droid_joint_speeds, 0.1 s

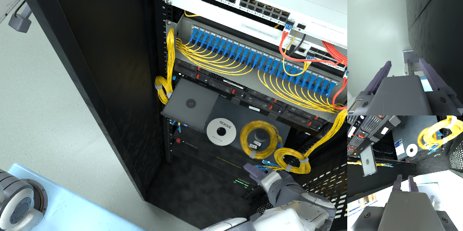R joints 42 14 128 48 50 -54, 608 -295 410, 37 43 -82, -29 -79 -54, 18. L joints 0 5 84 0 91 0, 636 185 629, 0 0 -100, 0 -100 0, 80. Torso joints 917. Camera 348 -198 1219, 35 17 -92, 44 -90 0

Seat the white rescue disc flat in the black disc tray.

[-0.06, 0.78, 0.13, 1.36, -0.17, -1.12, 0.77, 0.00, 0.00, 0.00, 0.00, 0.00, 0.00, 0.00, 0.000]
